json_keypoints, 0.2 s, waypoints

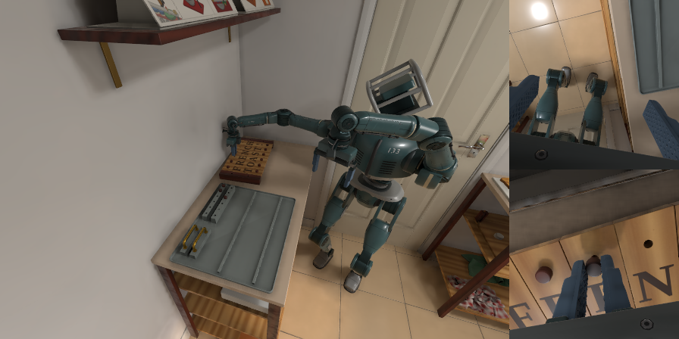R 323 -728 66, 1 -1 -100, -90 -43 -1, 16. L 479 -34 359, 0 0 -100, 0 -100 0, 110. Base. Camera 1099 212 854, -57 -56 -60, -70 72 -1
{"right": {"points": [321.5, -727.6, 185.7, 338.9, -720.7, 65.8, 306.4, -736.2, 65.6]}, "left": {"points": [479.3, -33.5, 479.3, 479.4, -98.6, 359.4, 479.3, 31.4, 359.3]}, "base": [0.0, 0.0, 0.000]}

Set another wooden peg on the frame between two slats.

{"right": {"points": [322.7, -728.3, 181.9, 331.7, -724.0, 61.9, 313.6, -732.7, 61.9]}, "left": {"points": [479.4, -34.0, 479.7, 479.6, -99.0, 359.8, 479.4, 31.0, 359.7]}, "base": [0.5, 0.2, 0.000]}
